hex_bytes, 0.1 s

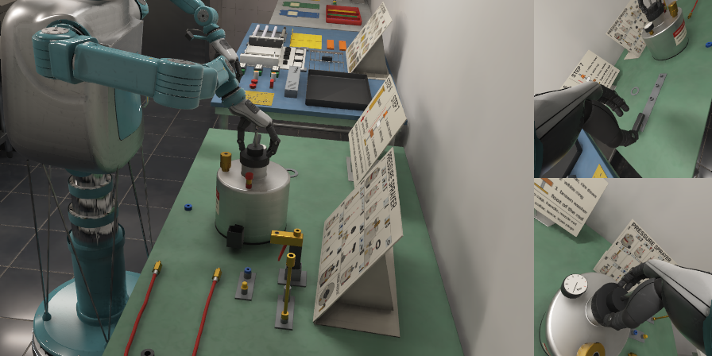R 12 630 1312, 1 100 0, 95 -1 -30, 60, tips 16 9 124, 24 81 125, 6 86 125. L -100 620 1812, 0 100 0, -81 0 58, 40, tips 15 -19 124, 24 -74 125, 7 -75 125. Base. Camera 868, 3 48 88, 100 -6 0

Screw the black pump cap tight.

7FB8087EA80080080067F7F280F8038008008008007CE80D800800800800800800952800800800800800800800800800800800800
